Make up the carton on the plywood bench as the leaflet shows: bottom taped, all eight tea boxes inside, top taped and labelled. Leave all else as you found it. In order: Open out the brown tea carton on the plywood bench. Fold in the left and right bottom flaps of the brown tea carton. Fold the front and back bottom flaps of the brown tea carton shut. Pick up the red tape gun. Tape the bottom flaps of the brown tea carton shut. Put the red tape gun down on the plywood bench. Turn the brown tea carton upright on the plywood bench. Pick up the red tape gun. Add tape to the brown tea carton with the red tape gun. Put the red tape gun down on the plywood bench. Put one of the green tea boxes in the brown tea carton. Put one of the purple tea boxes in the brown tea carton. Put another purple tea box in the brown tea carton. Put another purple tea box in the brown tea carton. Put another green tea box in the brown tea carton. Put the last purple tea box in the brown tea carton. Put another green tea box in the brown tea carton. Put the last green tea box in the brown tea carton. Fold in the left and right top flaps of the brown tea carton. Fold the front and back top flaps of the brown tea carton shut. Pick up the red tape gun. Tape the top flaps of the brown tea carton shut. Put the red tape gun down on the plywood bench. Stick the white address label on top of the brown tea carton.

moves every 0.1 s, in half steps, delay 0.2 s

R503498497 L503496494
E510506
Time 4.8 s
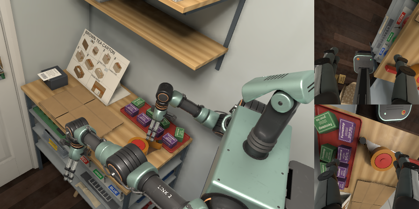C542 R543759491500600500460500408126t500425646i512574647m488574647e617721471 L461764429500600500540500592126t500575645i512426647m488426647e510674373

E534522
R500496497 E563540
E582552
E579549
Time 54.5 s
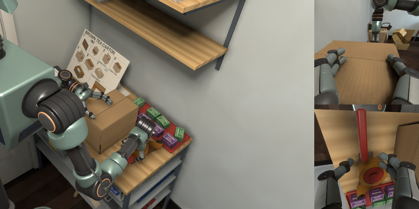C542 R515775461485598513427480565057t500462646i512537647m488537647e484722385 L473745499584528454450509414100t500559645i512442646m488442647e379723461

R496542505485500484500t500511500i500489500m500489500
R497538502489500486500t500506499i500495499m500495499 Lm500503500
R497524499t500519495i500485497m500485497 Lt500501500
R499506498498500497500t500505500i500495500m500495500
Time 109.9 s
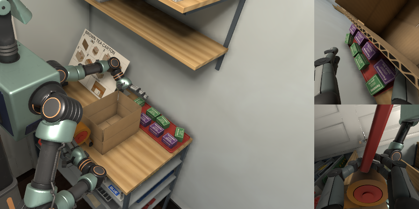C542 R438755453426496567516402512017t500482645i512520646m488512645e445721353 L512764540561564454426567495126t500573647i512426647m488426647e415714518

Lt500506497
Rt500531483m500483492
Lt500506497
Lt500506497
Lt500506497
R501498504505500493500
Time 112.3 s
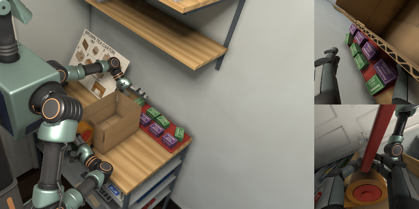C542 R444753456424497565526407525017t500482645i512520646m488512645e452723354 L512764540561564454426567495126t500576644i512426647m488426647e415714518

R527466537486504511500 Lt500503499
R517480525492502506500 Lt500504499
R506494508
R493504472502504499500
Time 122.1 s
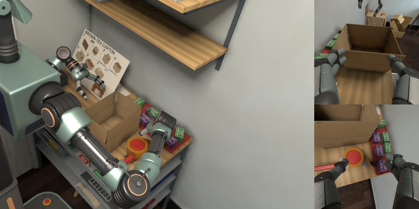C542 R533740477487578561577469556087t500447646i512551646m488551647e514696366 L461740524572550452445500417099t500559646i512442647m488442647e374744495

R513488526503558513500
R513488526503558513500
R513488526503556513500
R513486528501558514500
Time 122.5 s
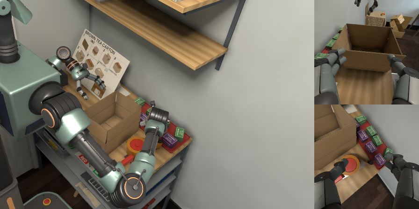C542 R537738482506577564596477519087t500447646i512552646m488552647e511704369 L461740524572550452445500417099t500559646i512442647m488442647e374744495

R514486527501556514500
R514486527502556512500
R513488526502556512500
R513486528501558514500
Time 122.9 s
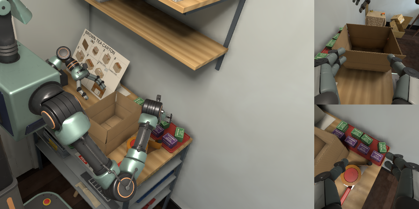C542 R541736488523577559597488478087t500447646i512552646m488552647e505721383 L461740524572550452445500417099t500559646i512442647m488442647e374744495

R514488527500556513500
R514488527500556513500
R508490519500540510500
R501494507500516503500
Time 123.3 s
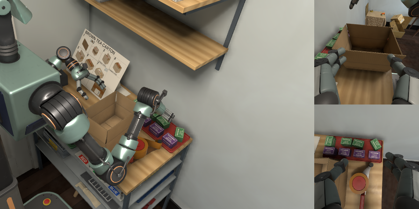C542 R545734494538580546579498439087t500447646i512552646m488552647e495734407 L461740524572550452445500417099t500559646i512442647m488442647e374744495

hold
hold
hold
hold
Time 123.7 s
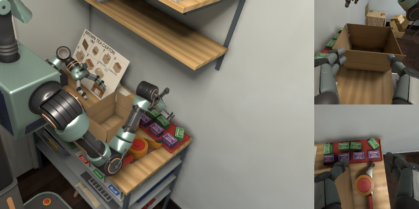C542 R546733496541581541571500430087t500447646i512552646m488552647e491736418 L460740524572550452445500417099t500559646i512442647m488442647e374744494

B500502502
B502512510
B504527523
B505541535
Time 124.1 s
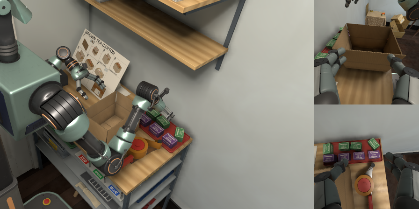C542 R545733497541581542572500430087t500447646i512552646m488552647e491736419 L460740524573550453445500416099t500559646i512442647m488442647e373744495

B505546539
B505543537
B504531527
B501513512
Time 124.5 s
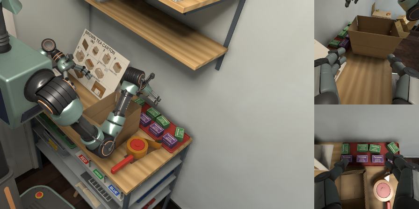C542 R525733525536581546578500438087t500447646i512552646m488552647e480736439 L437740543577550460454500411099t500559646i512442647m488442647e356744504

hold
hold
hold
L491502508
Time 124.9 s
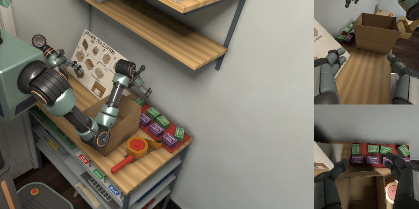C542 R519733532535581547580500440087t500447646i512552646m488552647e476735447 L430739547578550463457501410099t500559646i512442647m488442647e349744506

hold
hold
hold
hold
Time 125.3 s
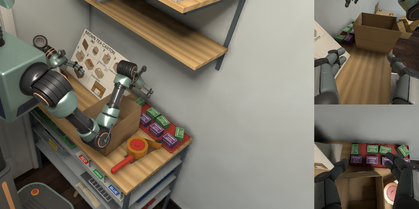C542 R518733533535581547580500441087t500447646i512552646m488552647e475736448 L430740548578550463457500410099t500559646i512442647m488442647e348744507

hold
R498528524497502502500t500508500i500495500m500496500
R497558553493502504500i500488500m500488500
R495572566494502506500
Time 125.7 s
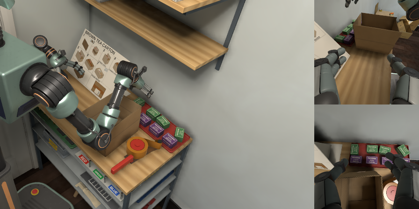C542 R519733532535581547580500440087t500447646i512552646m488552647e475736447 L431740547578550463457500410099t500559646i512442647m488442647e348744506

R497570562493504504500t500507500i500495500m500495500
R500570558493504504500t500497500
R500568558494504506500t500505500i500493500m500494500
R500570558494504506500t500498500i500498500m500498500
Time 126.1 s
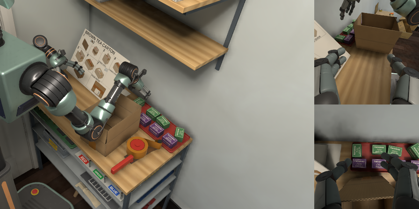C542 R519749546532585541579500438068t500456646i512541646m488542647e466737459 L430740548578550463457500410099t500559646i512442647m488442647e348744506

R498568559495502503500t500504500m500498500
R498568559495502503500t500511499i500493499m500492499
R498560552496504505500t500522496i500484497m500484497
R499538533498502504500t500501500i500502500m500501500
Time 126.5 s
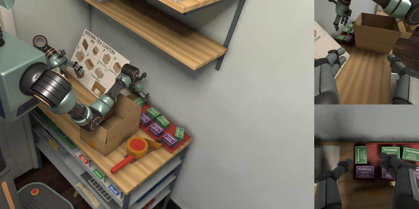C542 R519765558529589536578500437065t500457646i512539646m488539647e462733470 L430740547578550463457500410099t500559646i512442647m488442647e348744506

R501516513t500493501i500507501m500507501
R500502500500500500500
hold
hold
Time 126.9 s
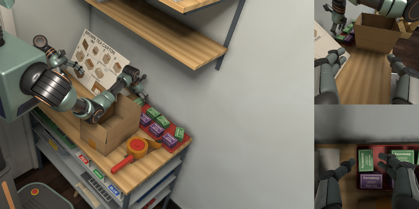C542 R519772565528590534577500436057t500462645i512537646m488537647e463729476 L430740548578550463457500410099t500559646i512442647m488442647e348744506

hold
R497532499
R497560499
R496560498
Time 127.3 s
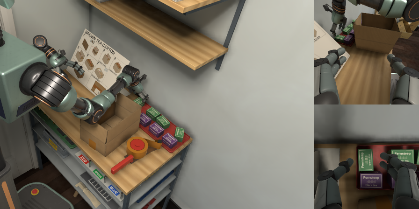C542 R519773565528590534577500436062t500460646i512539647m488539647e463729476 L430740547578550463457500410099t500559646i512442647m488442647e348744506

R499542498
R499528498
R499516498
R499508498
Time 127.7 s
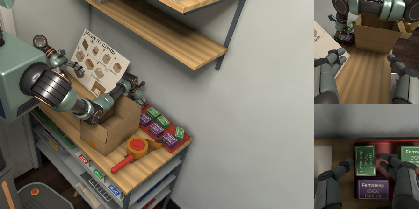C542 R519785565528590533577500436063t500460646i512539647m488539647e462729476 L430740547578550463457500410099t500559646i512442647m488442647e348744506

hold
hold
Rt500504500i500496500m500496500
Rt500512500i500488500m500488500
Ri500488500
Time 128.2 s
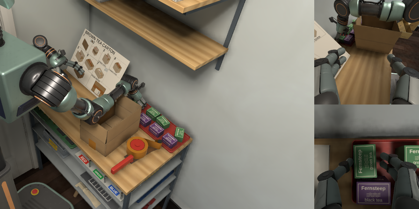C542 R519787565528590534577500436062t500460646i512539647m488539647e463729476 L430740547578550463457500410099t500559646i512442647m488442647e348744506

Rt500504499i500497499m500497499
Rt500508498i500494499m500494499
Rt500512497i500492498m500492498
R498494497
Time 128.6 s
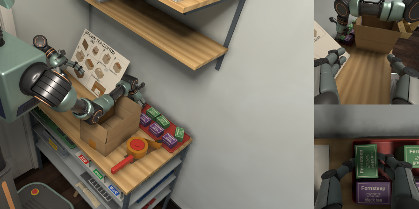C542 R519787565528590534577500436046t500468646i512531646m488531647e463729476 L430740547578550463457500410099t500559646i512442647m488442647e348744506

R498480497i500491498m500491498
R497464499
R497436499
R499418498i500491499
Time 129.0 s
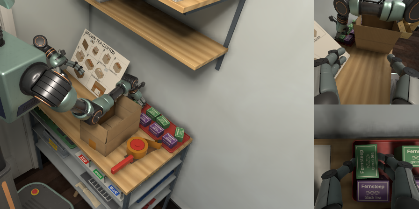C542 R519784565528590534577500436043t500470645i512530646m488530646e462729476 L430740547578550463457500410099t500559646i512442647m488442647e348744506

R499442498
hold
R499496498
hold
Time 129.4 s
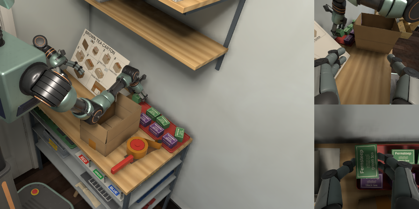C542 R519772565528590534577500436043t500470645i512530646m488530646e462729476 L430740547578550463457500410099t500559646i512442647m488442647e348744506

R498490497
R492454482502498499500
R485414467502496496500
R480400454504496495500
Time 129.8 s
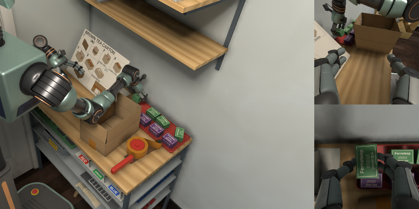C542 R519772565528590534577500436043t500470645i512530647m488530646e462729476 L430740547578550463457500410099t500559646i512442647m488442647e348744506

R475400445505496497500
R472408437503496498500
R472414433502498496500
R467432424502498496500
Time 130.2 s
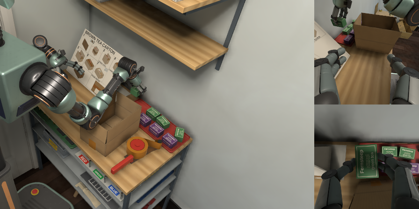C542 R514750554529588538579500438043t500470645i512530647m488530646e460733471 L430740547578550463457500410099t500559646i512442647m488442647e348744506

R460450417503498498500
R457470407503498498500
R455486401503500498500
R460510412500500500500
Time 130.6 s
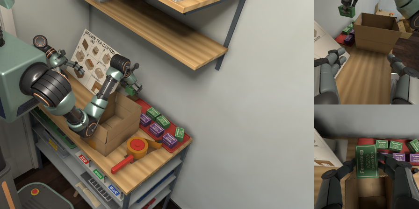C542 R507737538531586541580500440043t500470645i512530647m488530646e458737463 L430740548578550463457500410099t500559646i512442647m488442647e348744506

R468532431493500504500
R482560457491500508500
R496582481489500509500
R499602491
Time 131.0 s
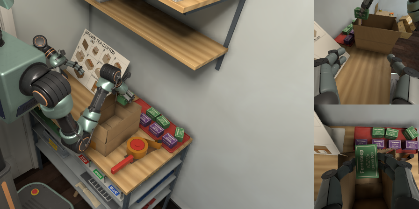C542 R499741521530587540580500440043t500470645i512530647m488530646e455743447 L430740547578550463457500410099t500559646i512442647m488442647e348744506

R499608494495500503500
R496608493
R493602492
R494578494500500500500
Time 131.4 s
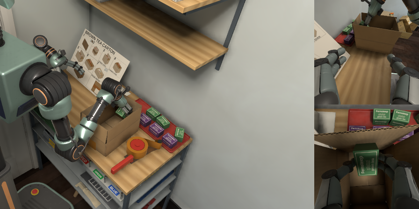C542 R499763520526590535580500440043t500470645i512530647m488530646e450745436 L430740548578550463457500410099t500559646i512442647m488442647e348744507

R499554498
R502540503
R502540503
R500530500
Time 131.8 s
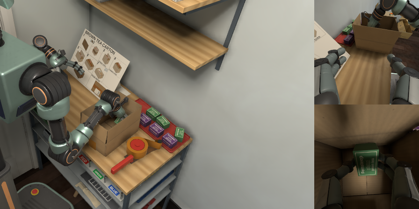C542 R498778519526590535580500440043t500470645i512530647m488530646e445745431 L430740547578550463457500410099t500559646i512442647m488442647e348744507

R499520498t500508498i500493498m500493499
Rt500503500i500498500m500498500
R499512498t500499500i500501500m500501500
Rt500498500i500503500m500502500
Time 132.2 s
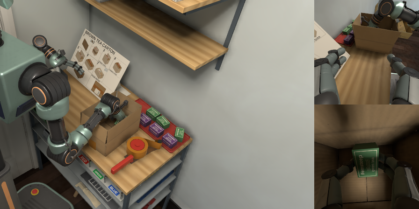C542 R499784520527590535580500440043t500470645i512530646m488530646e445745431 L430739547578550463457501410099t500559646i512442647m488442647e348744507

Rt500497500i500504500m500503500
Rt500496500i500504500m500504500
R498498497t500491500i500508500m500508500
Ri500507500
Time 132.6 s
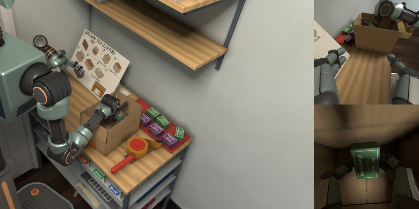C542 R499786520526590535580500440048t500467645i512532646m488532646e444745431 L430740548578550463457500410099t500559646i512442647m488442647e348744507

hold
hold
hold
hold
R498454497502500499500t500492500i500508500m500508500
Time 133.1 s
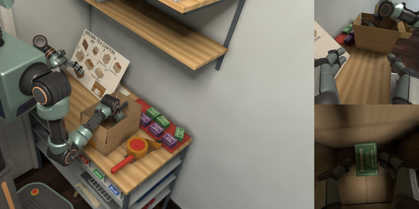C542 R499786520526590535580500440063t500459645i512540647m488540646e444745431 L430740547578550463457500410099t500559646i512442647m488442647e348744507

R497410495503500498500t500488500i500513500m500513500
R499390498505500497500
R500394500506500494500
R499392503506500494500
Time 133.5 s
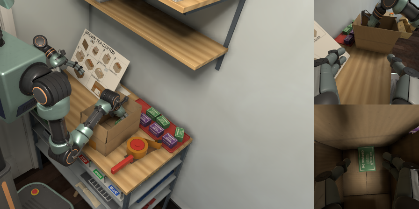C542 R499774519527589536580500440081t500450646i512548647m488548647e446745431 L430740547578550463457500410099t500559646i512442647m488442647e348744507

R499398503507500496500t500501500i500499500m500500501
R498398501507500496500t500501500i500499500m500499500
R498402504505500497500
R503422521503500498500
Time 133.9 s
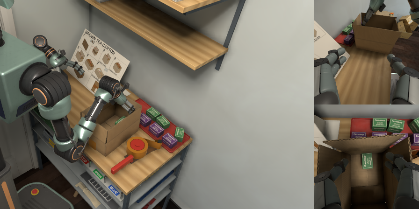C542 R499751520531586541580500440087t500448645i512552647m488552647e450745436 L430740547578550463457500410099t500559646i512442647m488442647e348744507

R513442541
R525470566498500501500
R537490585495500503500
R536512584491500505500
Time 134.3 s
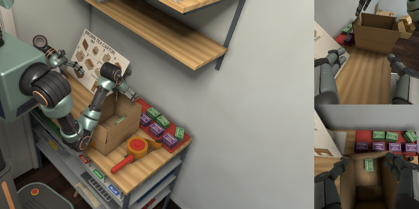C542 R501736526532585543580501440086t500448645i512552647m488551646e455742448 L430740547578550463457500410099t500559646i512442647m488442647e348744507

R530530570487502510500
R522554552481506516500
R515576537475508520500
R511592526471508522500
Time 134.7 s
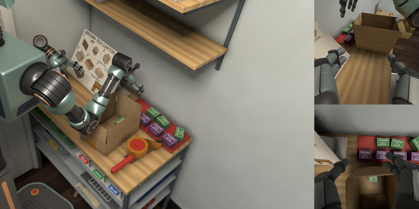C542 R508741543526590535579501439086t500448645i512552647m488551646e459736466 L430740548578550463457500410099t500559646i512442647m488442647e348744506

R508598521472508524500
R505596516472506524500
R503586512476506522500
R501558506483506515500
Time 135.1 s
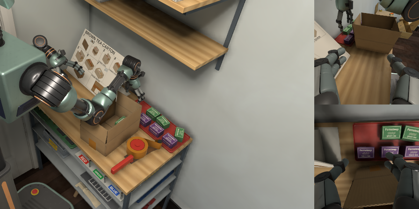C542 R510759549514598516576500435086t500448645i512552647m488551646e464729475 L430740547578550463457500410099t500559646i512442647m488442647e348744506

R500524500492502507500
R498504497
hold
hold
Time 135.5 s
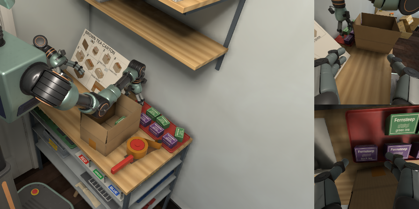C542 R511772550502600502574500432086t500448645i512552647m488551646e468723481 L430740548578550463457500410099t500559646i512442647m488442647e348744506

hold
R497532499
R496562500
R496562498
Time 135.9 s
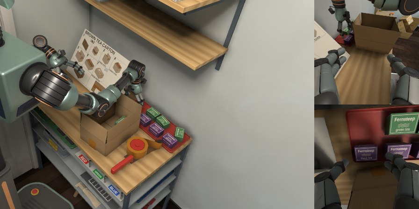C542 R511772550503600503574500432086t500448645i512552647m488551646e468723481 L430740547578550463457500410099t500559646i512442647m488442647e348744506

R499540498
R499526498
R496516498
R497508499
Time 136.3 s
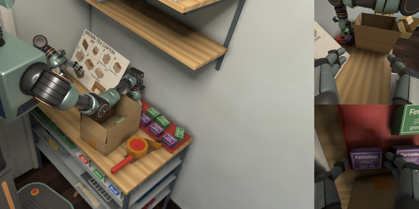C542 R510784550502600502574500432086t500448645i512552647m488551646e468724481 L430740547578550463457500410099t500559646i512442647m488442647e348744506

hold
hold
Rt500503500i500496500m500495500
Rt500511500i500488500m500488500
Ri500488500
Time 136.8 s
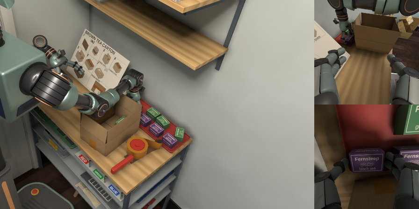C542 R510787550502600502574500432086t500448645i512552647m488551646e468723481 L430740547578550463457500410099t500559646i512442647m488442647e348744506

Rt500509500i500495500m500495500
Rt500494500
Rt500498500i500497500m500497500
Rt500503500i500493500m500493500
Rt500511499i500489499m500489499
